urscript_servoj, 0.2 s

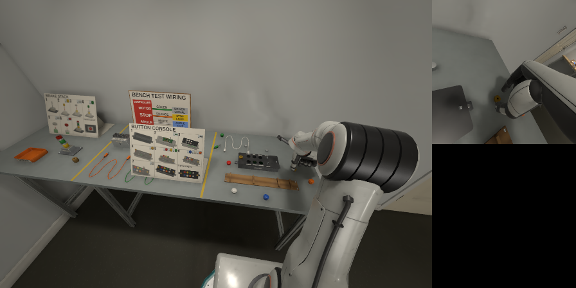R joints 14 24 107 -61 31 72, 666 -218 903, 1 -1 -100, 64 -77 2, 19, tips 21 38 177, 22 95 178, 9 62 105, -14 57 94, -31 55 85. Torso joints 504. Base. Head 8 41. Camera 25 168 1578, 75 11 -66, 14 -99 0
servoj([0.2470, 0.4178, 1.8663, -1.0720, 0.5375, 1.2603])
rq_move(220)
set_thumb([0.021, 0.038, 0.177])
set_index([0.022, 0.095, 0.178])
set_middle([0.009, 0.062, 0.105])
set_ring([-0.014, 0.057, 0.094])
set_little([-0.031, 0.055, 0.085])
set_torso([0.504])
set_base([0.000, 0.000, 0.0000])
set_head([0.1413, 0.7154])

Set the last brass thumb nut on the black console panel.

servoj([0.2490, 0.4359, 1.8695, -1.0974, 0.5165, 1.2924])
set_index([0.021, 0.095, 0.178])
set_ring([-0.014, 0.057, 0.093])
set_little([-0.030, 0.055, 0.085])
set_head([0.1387, 0.7150])
